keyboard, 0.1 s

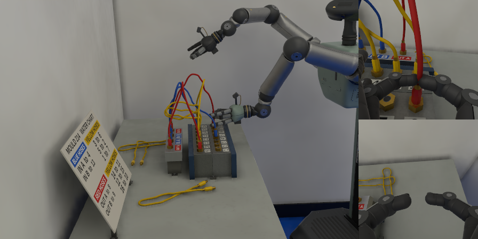R 37 343 2130, -82 57 2, 1 -1 100, 17, tips 0 -18 129, 23 103 129, 0 17 131, -23 101 131. L 118 573 1886, -100 6 1, 1 0 100, 0, tips 0 9 128, 23 -77 146, 0 -7 130, -23 -78 145. Base. Camera 726, -2 30 95, 100 5 0

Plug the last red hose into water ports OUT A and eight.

-
